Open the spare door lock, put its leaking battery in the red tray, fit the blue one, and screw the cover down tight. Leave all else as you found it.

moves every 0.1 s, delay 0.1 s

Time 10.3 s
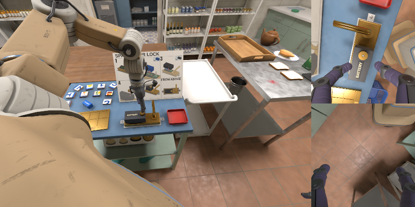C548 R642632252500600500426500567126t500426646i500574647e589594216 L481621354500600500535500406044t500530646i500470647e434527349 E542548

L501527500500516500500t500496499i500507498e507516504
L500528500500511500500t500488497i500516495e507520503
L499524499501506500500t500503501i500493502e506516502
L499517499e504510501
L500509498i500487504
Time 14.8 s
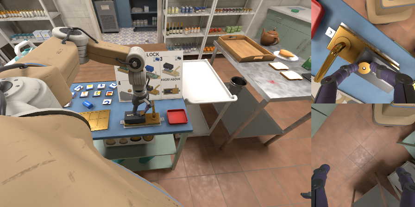C548 R642633252500600500426500567126t500426646i500574647e589594216 L482634354500600500435500424019t500520644i500485646e434544349 E542548

L497500499500467500500
L497500499500486500500
hold
hold
L498500498500501500500t500490497i500517493
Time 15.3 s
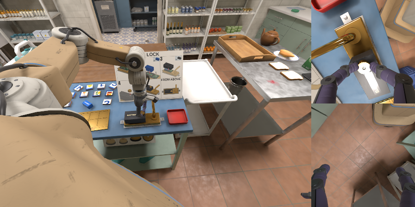C548 R642632252500600500426500567126t500426646i500574647e589594216 L482634355500600500471500404019t500520644i500485646e433544349 E542548

L498500498500504500500t500497499i500506498
L498500498500509500500t500501500i500499500
L498500498500516501500t500503500i500497500
L498500499500532501500t500504500i500497500
L499500499500547500500t500502500
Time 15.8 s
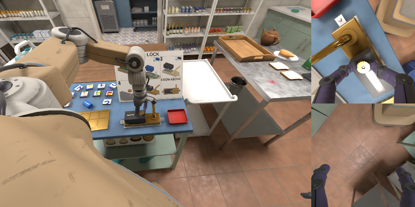C548 R642632252500600500426500567126t500426646i500574647e589594216 L481634354500600500453500412025t500522645i500481647e434544349 E542548

L500500499500553500500t500498500
L500500499500554500500e503494501
L500501499500555500500t500498500
L500500499500555500500t500501501i500496500
L499500499500555500500t500502501
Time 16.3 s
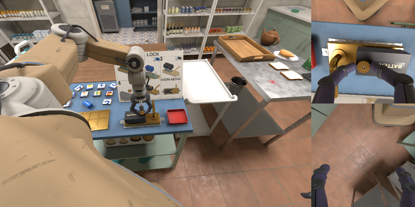C548 R642632252500600500426500567126t500426646i500574647e589594216 L481634354500600500400500490025t500521645i500480646e434542350 E542548

L499500499500555500500
L500501499500555500500t500501500e504494501
L500501499500555500500t500501500
L500501499501555500500t500502500
L499501499501556500500
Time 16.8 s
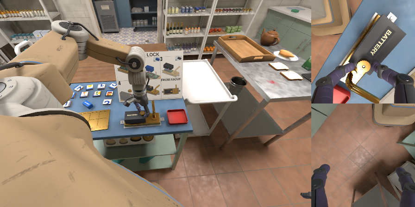C548 R642633252500600500426500567126t500426646i500574647e589594216 L481635354500600500440500580031t500524645i500476647e435540350 E542548

L499500499500554500500
L499500499500555500500
L500501499500556500500e504493501
L500501499500555500500
L500500499501556500500
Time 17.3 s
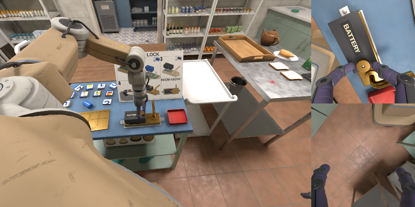C548 R642633252500600500426500567126t500426646i500574647e589594216 L481634354500600500536500593032t500525645i500476646e435538350 E542548

L499500499501555500500i500499500
L499500499500555500500
L500501499500554500500
L500501499500556500500
L499501499500555500500
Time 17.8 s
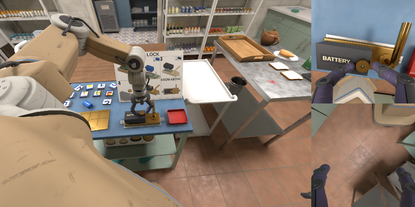C548 R642633252500600500426500567126t500426646i500574647e589594216 L481634354500600500598500519033t500525645i500476646e436537350 E542548

L500501499500556500500
L500500499500555500500
L500500500500555500500
L499501499500556499500
L499501499500555499500
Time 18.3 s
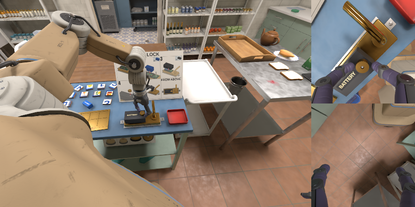C548 R642633252500600500426500567126t500426646i500574647e589594216 L481634354500600500567500426033t500525645i500475646e437535350 E542548

L500500499501550500500
L500501499501532500500t500500501
L499501499500513500500
hold
hold
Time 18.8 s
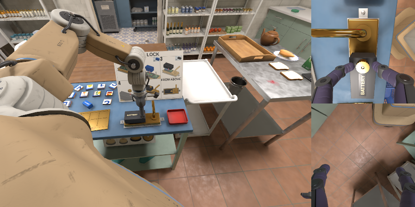C548 R642633252500600500426500567126t500426646i500574647e589594216 L481634354500600500514500401033t500525646i500476646e437534350 E542548

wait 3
L499502499
hold
hold
Lt500495500i500504501
Li500504500
Lt500494500i500505500
Lt500494500i500505500
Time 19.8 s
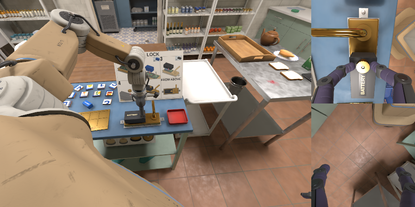C548 R642633252500600500426500567126t500426646i500574647e589594216 L481634354500600500514500401027t500521646i500478647e437534350 E542548

Lt500495500i500505500
Lt500494500i500501500
Lt500497498i500505498
Lt500492496i500512495
L499502500t500488494i500520492
Lt500487495
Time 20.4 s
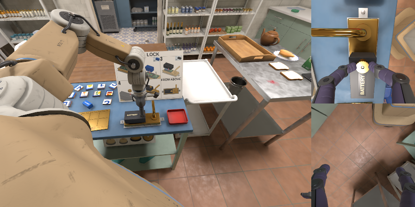C548 R642633252500600500426500567126t500426646i500574647e589594216 L481634354500600500514500401020t500517646i500481646e437534350 E542548

L499501499500488500500
L499501499500465500500
L499501499500449500500e499502500
L499501499500443500500
L499501499500443500500
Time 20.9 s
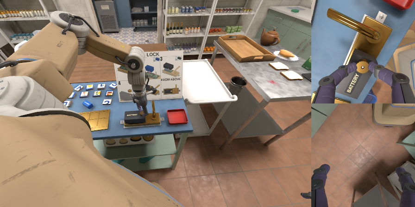C548 R642633252500600500426500567126t500426646i500574647e589594216 L481635354500600500563500422019t500517646i500482646e436535350 E542548

L499501499500444500500
L499501499500443500500
Re501500501 L499501499500442500500e501502500
L499501499500443501500
L500500498500444501500
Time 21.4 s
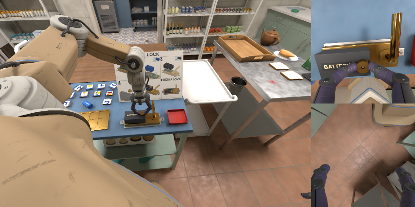C548 R642632252500600500426500567126t500426646i500574647e589594216 L481634354500600500599500516019t500517646i500482646e435537350 E542548

L500501498500444500500
L500501498500443499500
L500501498500443500500
L500501498500444500500e500503500
L500501498500444500500
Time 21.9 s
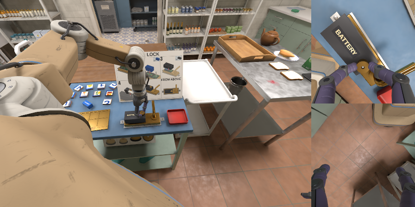C548 R642632252500600500426500567126t500426646i500574647e589594216 L481634354500600500537500593019t500517646i500482646e435540350 E542548

L500501498500443500500
L500501499499444500500
L500501499500443499500e500502500
L501500499500442500500
L501500499500443500500
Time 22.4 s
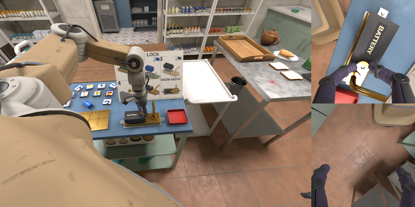C548 R642633252500600500426500567126t500426646i500574647e589595216 L481635354500600500438500579019t500517646i500482646e434542350 E542548

L500501499500443499500
L500501499500442499500
L500500499500444500500e500502500
L501500499500443500500
L500501499500443500500
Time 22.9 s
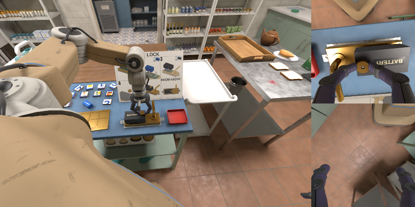C548 R642633252500600500426500567126t500426646i500574647e589594216 L481634354500600500401500486019t500517646i500482646e433544349 E542548

L500501499500443499500
L500501499500443500500e500500500
L500500500500444500500
L500500500500456500500
L499501499500478500500
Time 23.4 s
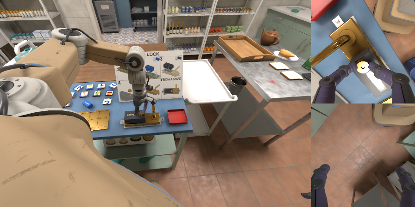C548 R642632252500600500426500567126t500426646i500574647e589594216 L481634354500600500461500408019t500517646i500482646e433545349 E542548

hold
hold
L499501499501502500500t500490496i500513495
L499501499501504500500t500497499i500505499
L500501499500509500500t500501500i500499500
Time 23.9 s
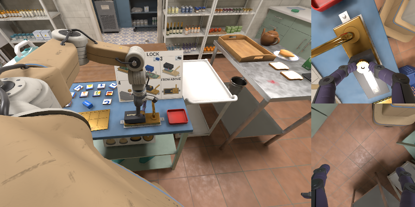C548 R642632252500600500426500567126t500426646i500574647e589594216 L481634354500600500468500405019t500518646i500482646e433545349 E542548

L500501500500516500500t500503500i500497500
L499501499500532500500t500505500i500495500
L499501499500547500500
L500500499500554500500
L500500499500555500500t500502500i500500499e503495501
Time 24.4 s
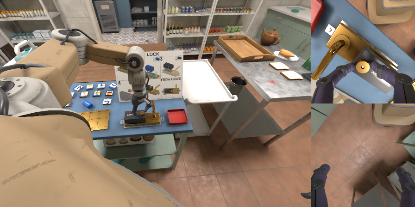C548 R642632252500600500426500567126t500426646i500574647e589594216 L481634354500600500424500435029t500523646i500477646e433545349 E542548

L500501499500555500500t500502500i500501500
L500501499500554500500i500499500
L500501499500556500500i500499501
L500501499500555500500e503495501
L499500499500554500500
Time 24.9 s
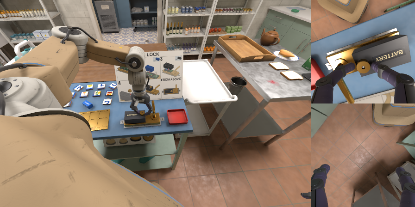C548 R642632252500600500426500567126t500426646i500574647e589594216 L481634354500600500409500541032t500525646i500476646e434543350 E542548

L499500499500554500500
L499501499500555500500
L500501499500555500500
L500501499500555500500i500499500e504494501
L499501499500556500500
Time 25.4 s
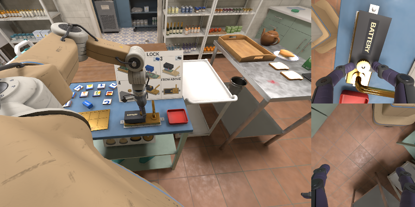C548 R642632252500600500426500567126t500426646i500574647e589594216 L481634354500600499476500597032t500525646i500476646e434541350 E542548

L499501499501555500500
L500501499501555500500
L499501499500555500500
L499501499500554500500
L499501500500555500500e502494500
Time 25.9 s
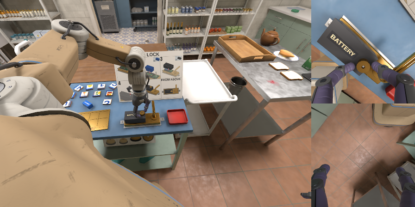C548 R642633252500600500426500567126t500426646i500574647e589594216 L481634354500600500570501572032t500525646i500476646e435540350 E542548

L500501500500556500500
L500501499500555500500
L500501499500555499500
L499501499500556499500i500499501
L499501499500555500500e501494501
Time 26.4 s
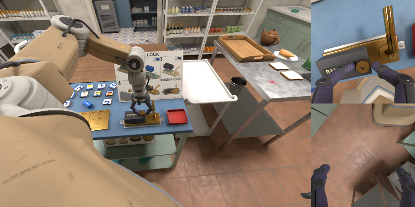C548 R642633252500600500426500567126t500426646i500574647e589594216 L481635354500600500598500478032t500525646i500476646e436538350 E542548

L500501499501556500500
L500501499500555499500
L500501499500554500500
L499502499500551500500e505495500
L500502499500533500500
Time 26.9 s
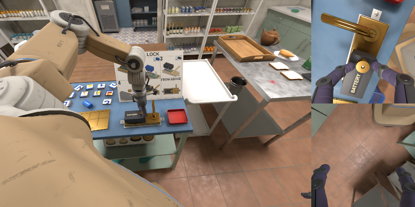C548 R642632252500600500426500567126t500426646i500574647e589594216 L481634354500600500534500406032t500525646i500476647e437535350 E542548

L500501499500513500500
hold
Li500498500
Lt500496500i500504500
Li500505500
Lt500496500
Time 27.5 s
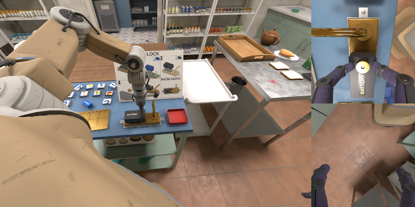C548 R642632252500600500426500567126t500426646i500574647e589594216 L481634354500600500514500401031t500524646i500476647e438533350 E542548

Lt500496500i500505500
Lt500496500i500505500
Lt500499500i500501500
Lt500496498i500508497
L499502499t500491496i500516494
L499502499500496500500t500487495i500520492
L499501499500477500500
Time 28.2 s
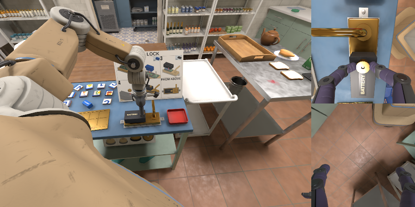C548 R642632252500600500426500567126t500426646i500574647e589594216 L481634354500600500514500401022t500519645i500481646e437533350 E542548

L499501499500456499500
L499501499500446499500t500491497i500516495
L500501499500443500500t500489496i500517493
L500501499500443500500t500488496i500518493e502502500
L500501499500443500500
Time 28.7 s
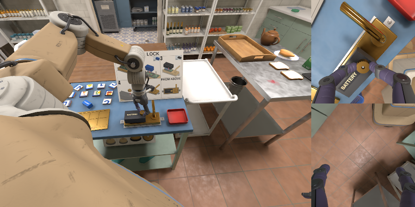C548 R642632252500600500426500567126t500426646i500574647e589594216 L481634354500600500577500437020t500518645i500482646e436536350 E542548

L500501499500443500500
L499500499500444500500
L499500499500444500500
L500501499500444500500
L500501499500443500500e500502500
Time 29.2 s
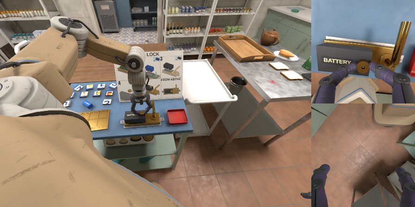C548 R642632252500600500426500567126t500426646i500574647e589594216 L481634354500600500594500535020t500518646i500482646e435538350 E542548

L500501499500443500500
L500501499500443500500
L500501499500443500500
L500501498500444500500
L500501499500444500500e500501500
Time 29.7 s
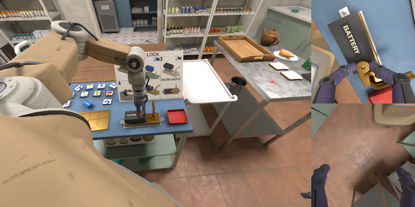C548 R642633252500600500426500567126t500426646i500574647e589594216 L481635354500600500516500599020t500518646i500482646e434541350 E542548

L500501499500442500500
L500500499500443500500
L500501499500443500500
L500501499500443500500
L500500499500443500500e500501500
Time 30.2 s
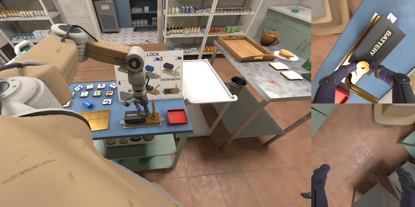C548 R642633252500600500426500567126t500426646i500574647e589594216 L481634354500600500423500564020t500518646i500482646e434542350 E542548

L500501499500443500500
L500501499500443499500
L500500499500442499500
L500501499500442500500
L500501499500444500500e501502500
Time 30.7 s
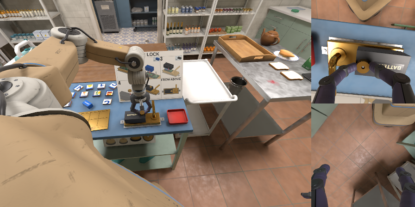C548 R642632252500600500426500567126t500426646i500574647e589594216 L481634354500600500406500466020t500518646i500482646e433544349 E542548

L500501499500443500500
L499501499500448500500
L499501499500466500500
hold
hold
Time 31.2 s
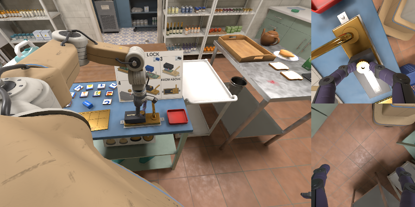C548 R642633252500600500426500567126t500426646i500574647e589594216 L481634354500600500469500405020t500518646i500482646e433546349 E542548

hold
L500501499500501500500t500494498i500509497
L500501499500504500500t500501500i500501500
L500501499500509500500t500502500i500498500
L499501499501516500500t500504500i500496500
